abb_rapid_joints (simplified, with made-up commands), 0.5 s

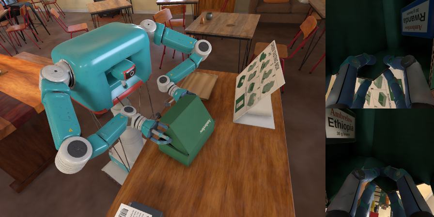R joints 63 40 -95 128 -23 -97 144, 461 -116 116, 97 11 -19, 22 -61 76, 3, tips 0 -8 123, 8 0 123, 0 9 124, -8 0 122. L joints 65 39 -97 129 -21 -98 144, 454 109 118, 97 -12 -20, -24 -59 -77, 23, tips 0 18 123, 18 0 123, 0 -18 123, -18 0 123. Torso joints 406. Base. Camera 768 -484 719, -49 56 -67, 79 60 -8
T_ROB_R: MoveAbsJ [62.6,40.4,-95.0,127.9,-23.2,-96.5,143.6], v10, fine, tool0;
T_ROB_R: g_MoveTo 3.2;
T_ROB_R: Set_thumb [0.0,-7.8,122.9];
T_ROB_R: Set_index [7.8,0.0,122.8];
T_ROB_R: Set_middle [0.0,8.7,123.7];
T_ROB_R: Set_ring [-7.5,0.0,122.3];
T_ROB_L: MoveAbsJ [65.1,39.3,-97.2,128.9,-21.4,-98.4,144.1], v10, fine, tool0;
T_ROB_L: g_MoveTo 22.8;
T_ROB_L: Set_thumb [0.0,17.8,122.9];
T_ROB_L: Set_index [17.6,0.0,123.0];
T_ROB_L: Set_middle [0.0,-18.4,123.3];
T_ROB_L: Set_ring [-18.1,0.0,123.2];
Set_torso [405.9];
Set_base [0.0,0.0,0.0];

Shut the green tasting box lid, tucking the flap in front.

T_ROB_R: MoveAbsJ [62.7,40.3,-95.1,127.5,-22.7,-96.4,143.2], v10, fine, tool0;
T_ROB_R: g_MoveTo 0.0;
T_ROB_R: Set_thumb [0.0,2.7,116.7];
T_ROB_R: Set_index [-4.2,2.0,115.8];
T_ROB_R: Set_middle [0.0,-12.2,109.7];
T_ROB_R: Set_ring [3.5,2.0,115.3];
T_ROB_L: MoveAbsJ [55.0,38.5,-94.1,136.2,-30.4,-104.0,134.7], v150, fine, tool0;
T_ROB_L: g_MoveTo 22.6;
T_ROB_L: Set_thumb [0.0,17.4,122.7];
T_ROB_L: Set_index [17.9,0.0,122.7];
T_ROB_L: Set_middle [0.0,-18.2,123.3];
T_ROB_L: Set_ring [-18.7,0.0,122.5];
